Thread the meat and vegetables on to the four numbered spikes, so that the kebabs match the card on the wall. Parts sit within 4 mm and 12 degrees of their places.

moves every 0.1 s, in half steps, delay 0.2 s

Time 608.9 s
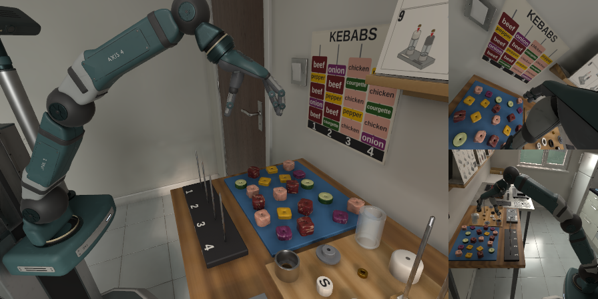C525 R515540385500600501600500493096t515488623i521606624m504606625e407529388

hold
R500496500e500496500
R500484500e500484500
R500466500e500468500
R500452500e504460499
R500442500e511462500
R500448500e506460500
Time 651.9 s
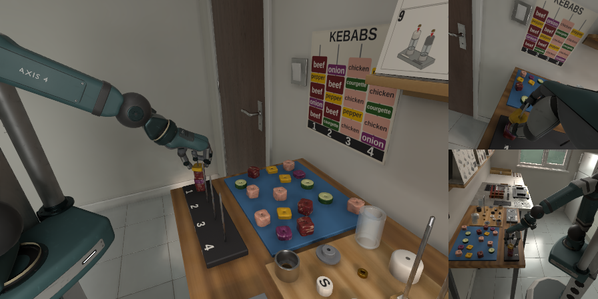C525 R476579397497594533600500508018t515523625i515568625m506544565e381489337

R501496498t500496500i500504500
R499480497t500493500i500508500m500500502
R498460499i500507500m500500506
R500436500t500497500m500500506
R506420502m500500506
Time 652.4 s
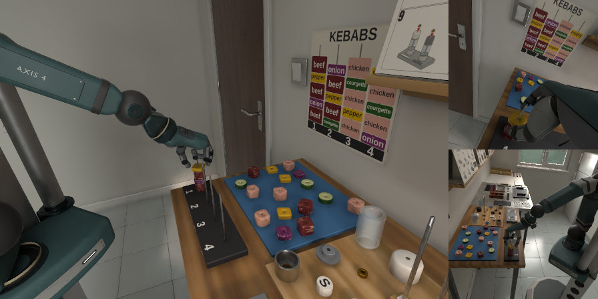C525 R476576397497594533600500508027t515517625i515575625m506544566e380489336

R526422509m500500504
R548442519500502500500m500500503
R573488528
R586530533500502500500
R588558533
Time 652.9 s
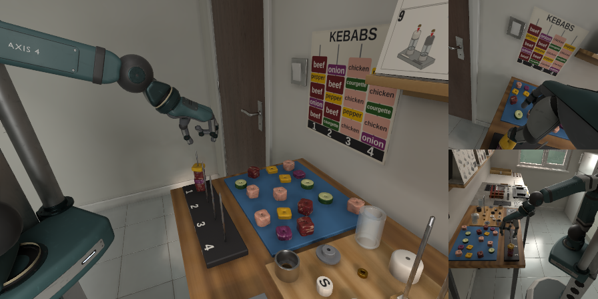C525 R483560400497594533600500507030t515515624i515578625m506543574e379489336

R585568530501502498500
R581574529
R577576527503504499500
R568572524
R558566521
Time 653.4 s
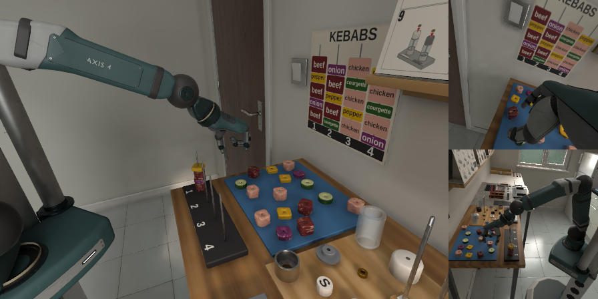C525 R504575408498594533600500506030t515515624i515578625m506543574e402493347

R541554515
R527540507
R514520503
R504508499
hold
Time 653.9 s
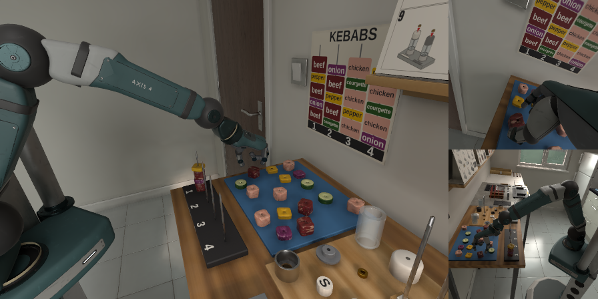C525 R516589412498594533600500504030t515515624i515578625m506543574e417500355

R499500497500500500500
R499502497t500505500i500495500
R498522499
R498540499t500505500i500495500
R500534500t500505500i500495500
R501514498t500504500
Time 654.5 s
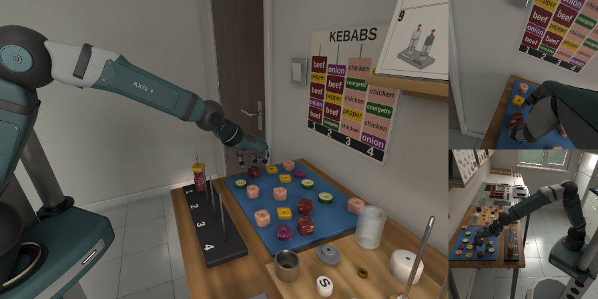C525 R516591412499594533600500504025t515519625i515574625m506543574e418501355

Rt500504500i500495500
Rt500502500i500498500
R500500500t500505499i501495499m500500498
Rm500500497
Rt500507499i501493499m500500497
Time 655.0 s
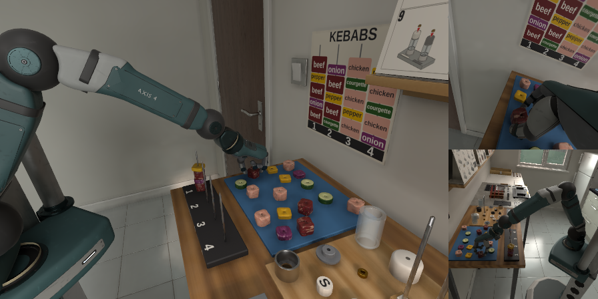C525 R516595412499594533600500504020t515522625i515571626m506543574e420502356

Rm500500497
R498496499m500500497
R494476498t501507499m500500497
R485450495m500500497
R468428489i501493499m500500497
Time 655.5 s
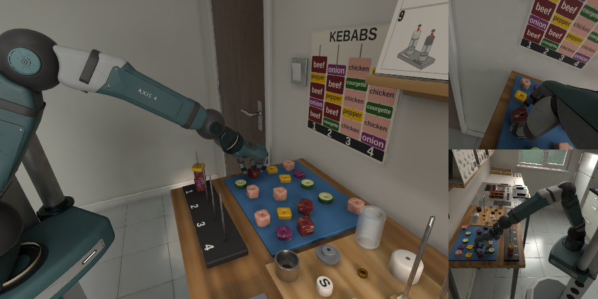C525 R516595412499594533600500504018t515523625i515570625m506544569e420502356

R449420482500498500500
R438420478
R432424476m500501499
R428428476499498502500
R424432475
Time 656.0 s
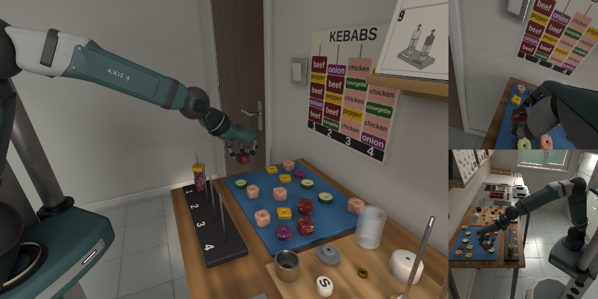C525 R507578408499594534600500505018t515524625i516570626m506544565e406495350

R420438474499496502500
R418444473
R422456474500496500500
R430472477
R447494483
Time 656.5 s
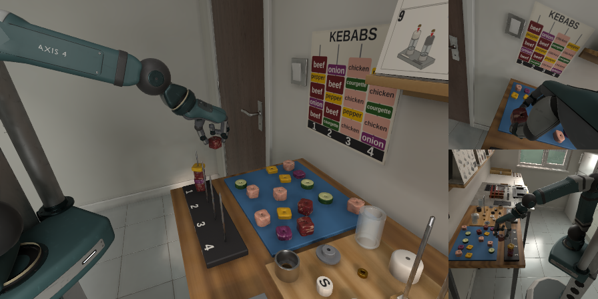C525 R487562401498594534600500507018t515524625i516570626m506545565e385489339

R467512491499498502500
R486516497
hold
hold
hold
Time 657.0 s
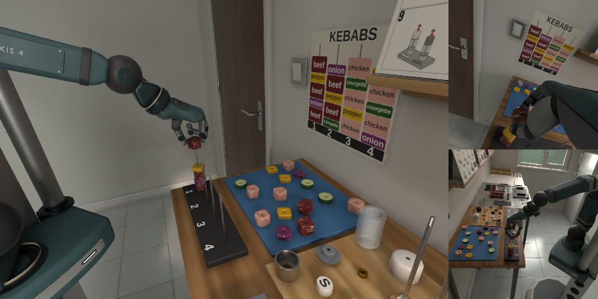C525 R476560397497594533600500508018t515524625i516570626m506545565e374489333

R502502501
R503504499
R503512499
R501520498
R501526498
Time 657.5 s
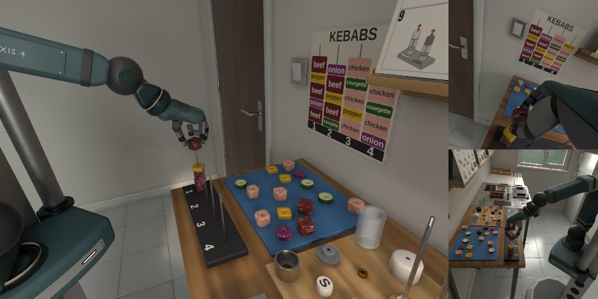C525 R476561397497594533600500508018t515524625i516570626m506545565e374489333

R501530498
R500538500
R500544500
R500540500
R500530500
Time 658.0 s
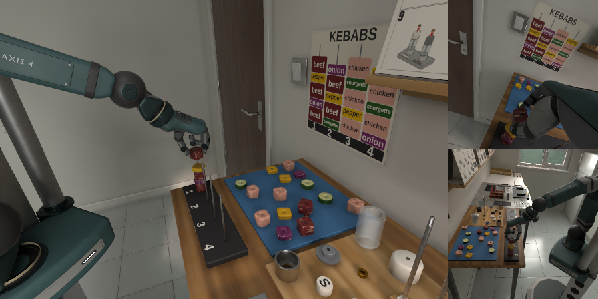C525 R476569397497594533600500508018t515524625i516569626m506545565e376489334

R500514500
R500504500
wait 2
R500502500t500503499i500497499
Rt500501500i500500501
Rt500498500i500502500
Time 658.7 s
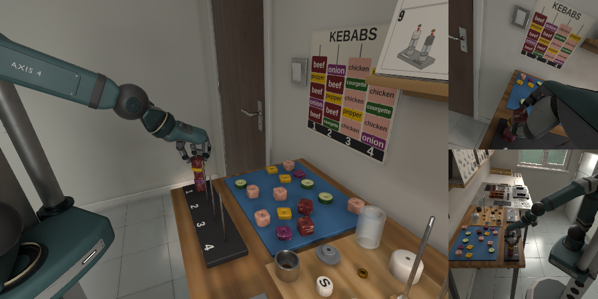C525 R476574397497594533600500508018t515524625i516569626m506545565e378489336

R501496498t500496500i500504500
R501480498t500492500i500507499m500499502
R500460500500500500500t500494500m500499505
R508436501t500497500m500500506
R523424502496498499500m500500506
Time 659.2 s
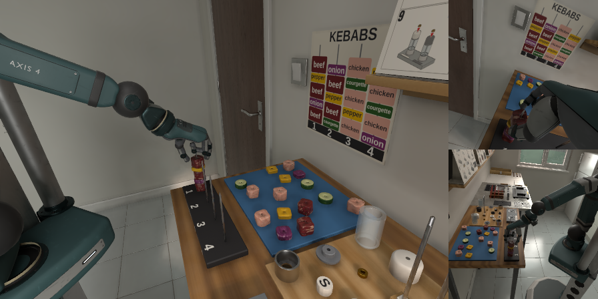C525 R476572397497594533600500508027t515518625i516575625m506544566e378489335

R558448504492498499500m500500504
R587486505489496500500m500500503
R599534509487494500500t500501500
R588564508486490497500
R571586504487490495500
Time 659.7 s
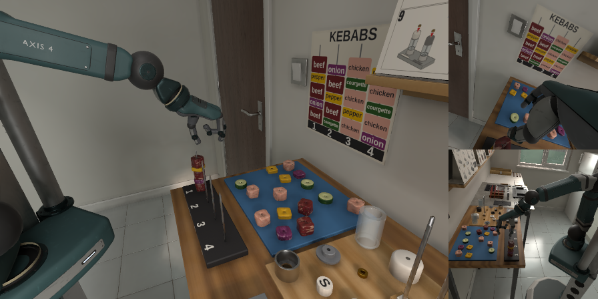C525 R489561398497596527599501511029t515516625i516577625m506544573e383489338

R557598501489488496500
R540598501491490497500
R525588500492490497500
R511570500
R504550499498498499500
